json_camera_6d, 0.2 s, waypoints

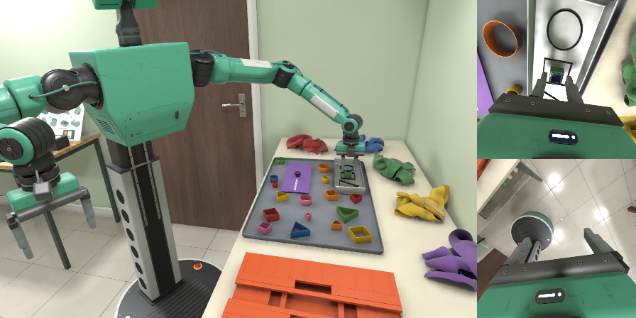R -364 158 610, 7 92 39, -68 33 -65, 110. L 491 45 1324, 7 92 38, 96 4 -28, 38. Base. Camera 640, -7 -92 -39
{"right": {"position": [-0.364, 0.158, 0.610], "rotation": [0.726, 0.225, -0.650, -0.685, 0.331, -0.649], "gripper": 0.110}, "left": {"position": [0.491, 0.045, 1.324], "rotation": [0.271, -0.388, 0.881, 0.960, 0.044, -0.275], "gripper": 0.038}, "base": [0.000, 0.000, 0.000]}

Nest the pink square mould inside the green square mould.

{"right": {"position": [-0.364, 0.158, 0.610], "rotation": [0.725, 0.224, -0.651, -0.685, 0.331, -0.649], "gripper": 0.110}, "left": {"position": [0.473, 0.033, 1.305], "rotation": [0.284, -0.387, 0.877, 0.957, 0.051, -0.287], "gripper": 0.038}, "base": [0.000, 0.000, 0.000]}
